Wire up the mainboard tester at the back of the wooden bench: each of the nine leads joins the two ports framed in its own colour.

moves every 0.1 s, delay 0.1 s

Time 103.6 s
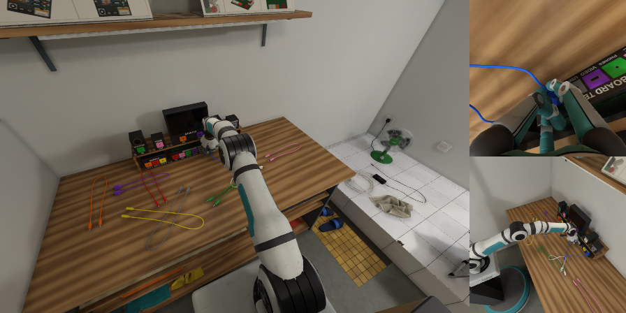C543 R463686459486595528457469585027t500528600i509498648m514511651r487513652l491498647e505592352

R502498496
R502497497
R502496499
R501496500
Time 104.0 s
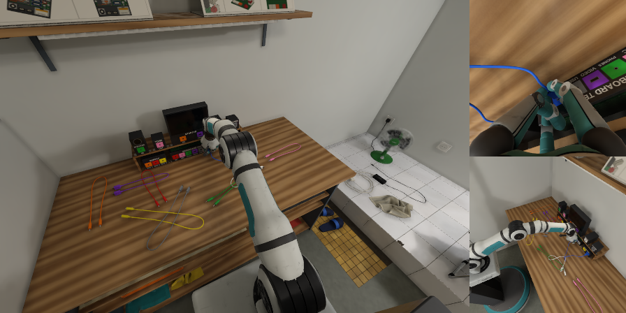C543 R463685458486595528457469585028t500528600i509499648m514513652r487513652l491499647e505590351

R500498500
R500499501
R500499502
R500499502
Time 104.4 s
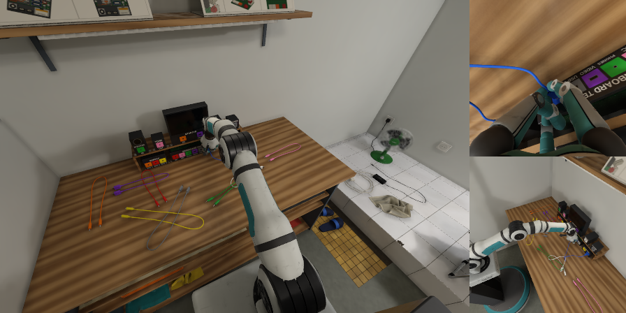C543 R463685459486595528457469585028t500528600i509499648m514513652r487513652l491499647e505590351

R499499502
R499498503
R499498504
R499499504
